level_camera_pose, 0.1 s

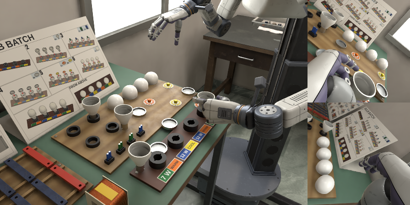R 52 371 1031, -30 94 -15, -84 -34 -43, 96, tips 15 -12 123, 21 106 124, 4 106 125, -13 107 122, -28 104 102. L 184 460 728, -12 30 95, 99 1 12, 45, tips 15 -6 124, 15 -89 125, 6 -44 65, -10 -42 58, -22 -41 52. Base. Camera 1358, 1 55 84, 100 -1 0
R513593508470594485416466457096t500500500i500500500m500500500r500500500l500500500 L546615432488530595599501512045t500500500i500500500m500500500r500500500l500500500 B500500500

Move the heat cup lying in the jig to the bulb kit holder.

L546615432488530595599501512048t500502500m500500506r500501506l501502504
